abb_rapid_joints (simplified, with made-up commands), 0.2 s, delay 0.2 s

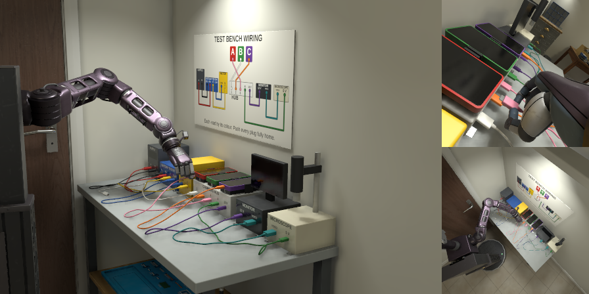R joints 105 30 118 99 33 24 -96, 139 -609 89, 2 -19 -98, -96 -28 4, 1, tips 15 29 89, 15 48 90, 6 37 53, -8 36 47, -18 35 43. Torso joints 646. Base. Camera -1501 -290 523, 95 -25 -19, -25 -97 0
MoveAbsJ [105.2,30.4,117.6,99.0,32.6,23.7,-96.2], v10, fine, tool0;
g_MoveTo 1.1;
Set_thumb [14.6,29.1,89.0];
Set_index [15.5,48.0,90.5];
Set_middle [5.5,37.5,53.1];
Set_ring [-8.4,36.0,47.0];
Set_little [-18.3,35.2,42.7];
Set_torso [645.6];
Set_base [0.0,0.0,0.0];

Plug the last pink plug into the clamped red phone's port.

MoveAbsJ [102.7,31.0,117.2,95.1,32.1,26.5,-94.7], v80, fine, tool0;
g_MoveTo 0.0;
Set_thumb [17.2,46.0,79.8];
Set_index [19.5,31.7,79.0];
Set_middle [5.5,37.0,53.4];
Set_ring [-8.5,36.2,46.9];
Set_little [-18.0,35.2,42.6];
